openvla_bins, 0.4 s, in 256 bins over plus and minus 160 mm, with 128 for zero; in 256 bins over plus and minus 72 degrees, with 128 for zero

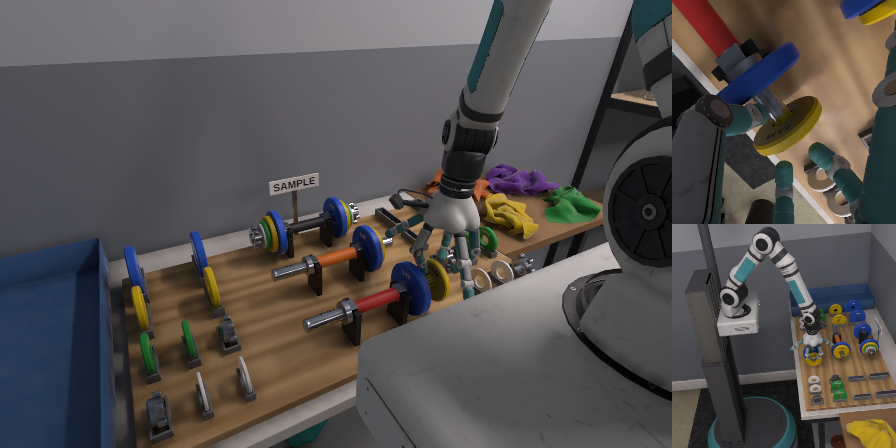R 196 76 746, -8 88 46, 88 -16 45, 50, tips 0 -35 147, 113 -36 129, 19 26 146, -18 26 147, -113 -37 129. Base. Camera 561, 1 -87 -50

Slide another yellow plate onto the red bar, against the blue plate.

130 125 127 116 116 148 80 128 130 127 128 128 128 128 128 128 128 128 128 128 128 128 128 128 128
